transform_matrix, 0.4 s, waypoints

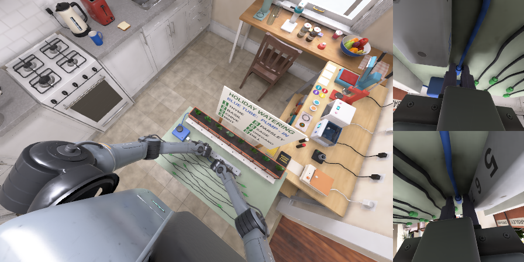R 348 -177 899, 14 -66 -74, 99 13 7, 18. L 356 180 898, 4 53 -85, -100 8 0, 12. Base. Camera 202 31 1891, 25 19 -95, 60 -80 0
right matrix: -0.056 0.989 0.137 0.348 0.743 0.133 -0.656 -0.177 -0.667 0.065 -0.742 0.899; gripper: 0.018
left matrix: -0.065 -0.997 0.040 0.356 -0.846 0.076 0.528 0.180 -0.530 0.000 -0.848 0.898; gripper: 0.012
base: 0.000 0.000 0.000

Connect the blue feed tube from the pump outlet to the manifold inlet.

right matrix: -0.055 0.990 0.130 0.347 0.736 0.128 -0.664 -0.178 -0.674 0.059 -0.736 0.898; gripper: 0.000
left matrix: -0.073 -0.996 0.047 0.354 -0.844 0.087 0.529 0.181 -0.531 -0.001 -0.847 0.896; gripper: 0.000
base: 0.000 0.000 0.001
